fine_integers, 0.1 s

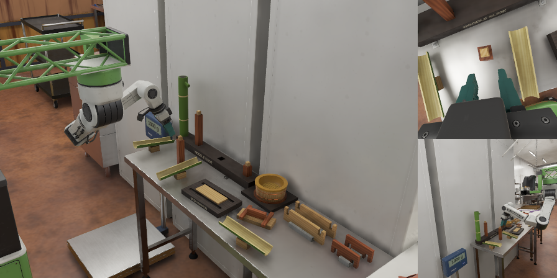R 738 249 192, 39 -7 -92, -17 -98 0, 35. Camera -197 -1295 1048, 54 72 -45, 80 -60 1
73781,24933,19170,30299,-2645,6287,3491

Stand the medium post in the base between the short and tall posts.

74395,24762,19038,30297,-2641,6265,3491
